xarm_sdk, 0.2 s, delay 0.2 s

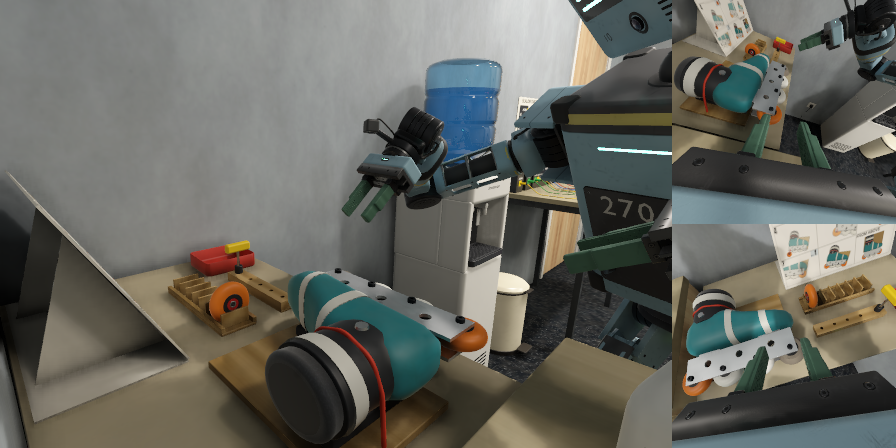R 569 -227 202, 70 19 -69, 26 -97 0, 46. L 459 126 222, 29 -83 -47, -91 -39 12, 39. Base. Camera 861 401 357, -36 -90 -25, -93 37 1
right.set_servo_cartesian([568.9, -226.8, 202.0, 179.9, -46.7, 15.2])
right.set_gripper_position(352)
left.set_servo_cartesian([459.1, 126.5, 221.6, 165.4, -60.9, -54.2])
left.set_gripper_position(298)
base.move(0.0, 0.0, 0.0)

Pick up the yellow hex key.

right.set_servo_cartesian([569.1, -227.2, 201.8, 180.0, -46.8, 15.1])
left.set_servo_cartesian([459.0, 126.0, 221.6, 165.4, -60.9, -54.2])
base.move(23.6, -64.4, -0.3)
